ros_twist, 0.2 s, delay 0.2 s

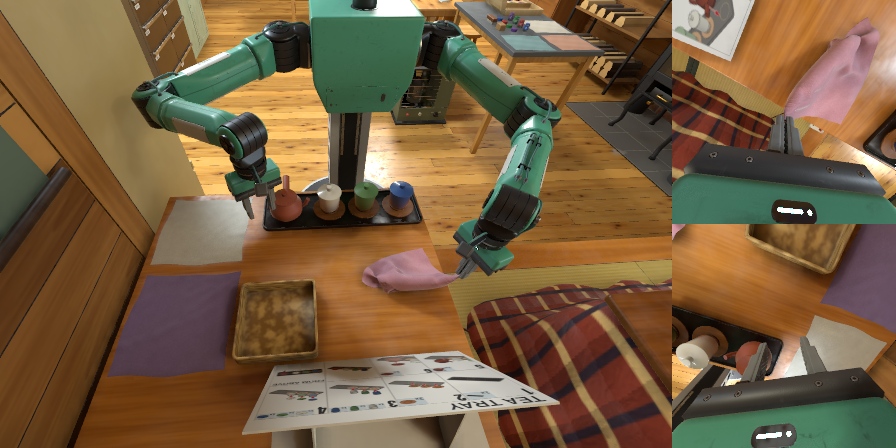R 578 -307 175, -1 0 -100, 50 -87 0, 46. L 759 160 123, 3 -8 -100, -94 -35 0, 2. Base. Camera 1104 -180 725, -64 7 -76, 8 100 2

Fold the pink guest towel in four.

right_twist: {linear: {x: 0.011, y: 0.093, z: 0.003}, angular: {x: 0.00, y: 0.00, z: -0.25}}
right_gripper: {position: 0.043}
left_twist: {linear: {x: 0.004, y: 0.001, z: -0.002}, angular: {x: -0.06, y: 0.02, z: -0.10}}
left_gripper: {position: 0.004}
cmd_vel: {linear: {x: 0.000, y: 0.000}, angular: {z: 0.00}}
